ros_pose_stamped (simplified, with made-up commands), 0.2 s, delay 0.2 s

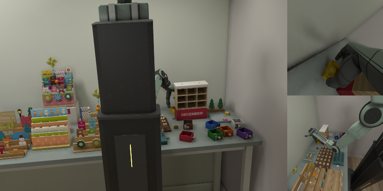R 633 -260 57, -8 -4 -100, 43 -90 0, 50, tips 19 9 148, 20 103 150, 8 53 90, -13 48 79. Base. Camera -1219 -98 781, 94 3 -33, 1 -100 -5
pose: {position: {x: 0.6328, y: -0.2597, z: 0.0569}, orientation: {x: 0.974, y: 0.222, z: -0.045, w: 0.010}}
gripper: {position: 0.0499}
thumb: {thumb_x: 0.0191, thumb_y: 0.0089, thumb_z: 0.1483}
index: {index_x: 0.0196, index_y: 0.1029, index_z: 0.1500}
middle: {middle_x: 0.0081, middle_y: 0.0529, middle_z: 0.0896}
ring: {ring_x: -0.0133, ring_y: 0.0483, ring_z: 0.0794}
base: {forward: 0.0000, left: 0.0000, turn_left: 0.000}

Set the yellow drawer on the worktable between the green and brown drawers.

pose: {position: {x: 0.6332, y: -0.2598, z: 0.0387}, orientation: {x: 0.974, y: 0.221, z: -0.042, w: 0.010}}
gripper: {position: 0.0501}
thumb: {thumb_x: 0.0190, thumb_y: 0.0088, thumb_z: 0.1483}
index: {index_x: 0.0194, index_y: 0.1034, index_z: 0.1500}
middle: {middle_x: 0.0081, middle_y: 0.0530, middle_z: 0.0896}
ring: {ring_x: -0.0134, ring_y: 0.0483, ring_z: 0.0795}
base: {forward: 0.0001, left: 0.0000, turn_left: 0.000}
